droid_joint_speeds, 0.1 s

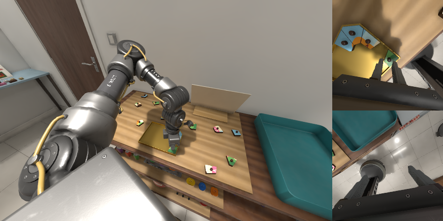R joints -17 138 27 111 -72 43 137, 421 -427 320, 0 0 -100, 0 -100 0, 110. L joints 112 36 -122 136 -64 -1 -39, 387 247 63, 0 -1 -100, -69 -72 0, 24. Torso joints 661. Base. Head 41 39. Camera 115 55 568, 59 50 -64, 65 -76 0

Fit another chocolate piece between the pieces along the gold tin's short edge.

[0.01, -0.01, -0.01, 0.00, 0.00, 0.00, -0.01, 0.00, 0.14, 0.64, -0.15, -0.03, -0.16, 0.05, 0.00, 0.78, 0.000, 0.000, 0.000, 0.00, 0.00, 0.00]
